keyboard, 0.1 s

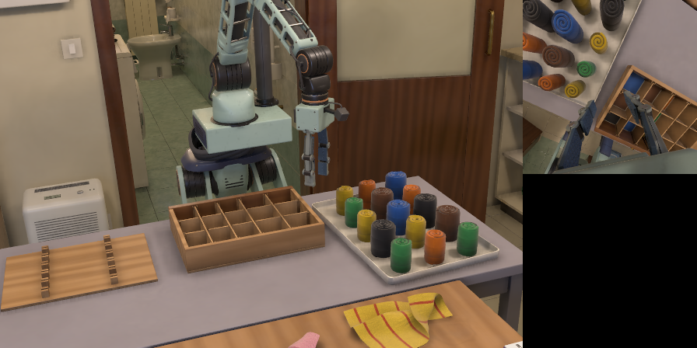R 104 644 1527, 0 100 0, -49 0 -87, 64. Base. Camera 801, -2 39 92, 100 5 0

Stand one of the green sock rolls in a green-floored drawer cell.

B 1 16 0.0
